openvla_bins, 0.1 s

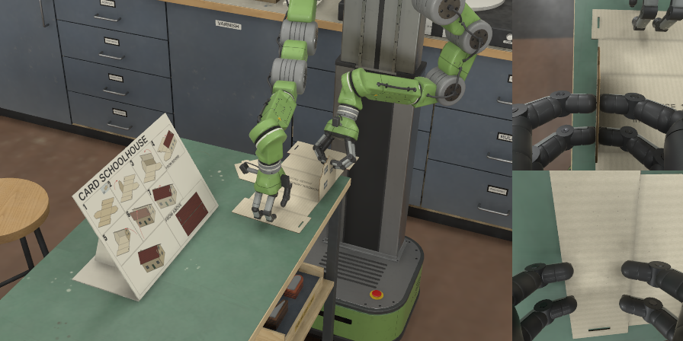R 45 111 2179, 6 79 61, 47 -56 68, 41, tips 18 -28 131, 18 29 131, -18 28 131, -18 -28 131. L 208 -5 2256, -30 95 -5, -88 -26 39, 0, tips 18 7 125, 18 -8 124, -18 -7 128, -18 7 128. Base. Camera 2148, 0 -84 -55

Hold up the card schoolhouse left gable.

127 130 126 130 127 129 84 128 128 128 128 128 128 128 128 128 128 128 128 128 128 128 128 128 128 0 128 128 128 128 128 128 128 128 128 128 128 128 128 128 128
